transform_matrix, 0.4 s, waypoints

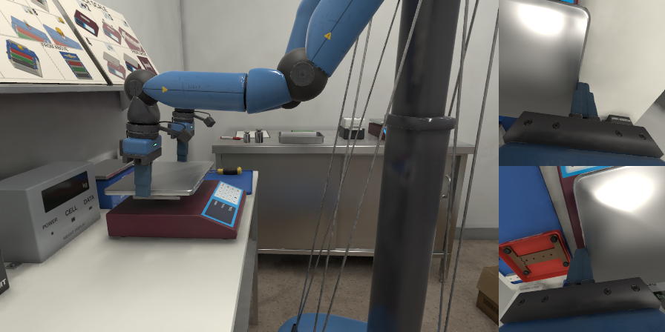R 514 -242 140, 10 -2 -99, 25 97 1, 0. L 588 56 141, 10 -2 -99, 23 97 0, 0. Base. Camera 463 740 363, -16 -96 -25, -99 17 -1
right matrix: -0.964 0.245 0.100 0.514 0.245 0.969 -0.018 -0.242 -0.101 0.007 -0.995 0.140; gripper: 0.000
left matrix: -0.967 0.234 0.104 0.588 0.233 0.972 -0.025 0.056 -0.106 0.000 -0.994 0.141; gripper: 0.000
base: 0.000 0.000 0.000

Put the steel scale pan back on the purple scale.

right matrix: -0.965 0.238 0.113 0.518 0.241 0.970 0.010 -0.257 -0.108 0.037 -0.994 0.127
left matrix: -0.965 0.245 0.095 0.587 0.240 0.969 -0.062 0.019 -0.108 -0.037 -0.993 0.127
